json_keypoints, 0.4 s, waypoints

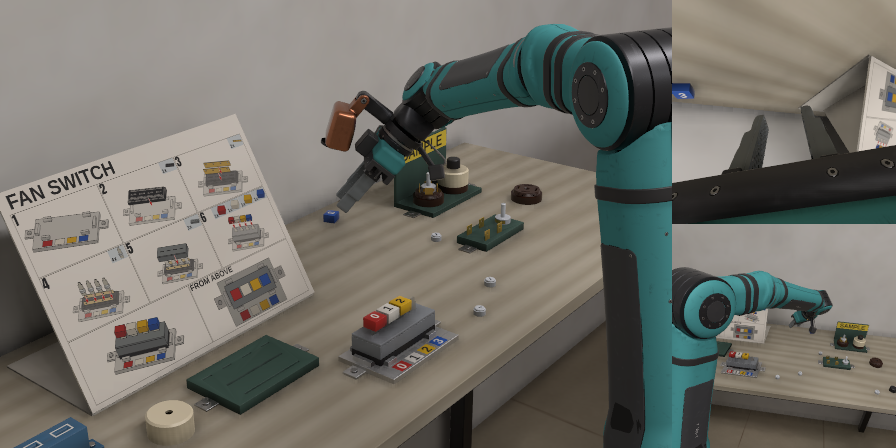R 699 -342 102, 54 36 -76, -55 84 1, 38. Camera -122 951 715, 50 -77 -39, -84 -54 -3
{"arm": {"points": [633.6, -385.2, 193.2, 714.5, -366.2, 101.9, 682.7, -317.4, 102.5]}}

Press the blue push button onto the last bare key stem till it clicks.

{"arm": {"points": [703.4, -455.5, 180.0, 790.1, -464.2, 92.6, 776.3, -407.6, 92.7]}}
